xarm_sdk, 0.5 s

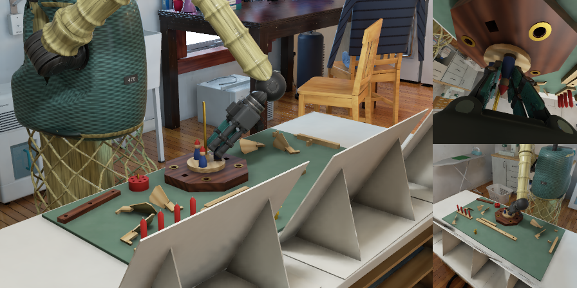R 667 -109 96, -41 -58 -71, 82 -57 -1, 23. Base. Camera 1743 -1377 702, -61 72 -34, 77 64 -2
arm.set_servo_cartesian([667.2, -109.5, 95.7, -179.3, 45.1, 55.9])
arm.set_gripper_position(171)
base.move(0.0, 0.0, 0.0)

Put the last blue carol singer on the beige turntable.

arm.set_servo_cartesian([667.5, -109.3, 87.4, -179.1, 44.4, 56.0])
arm.set_gripper_position(98)
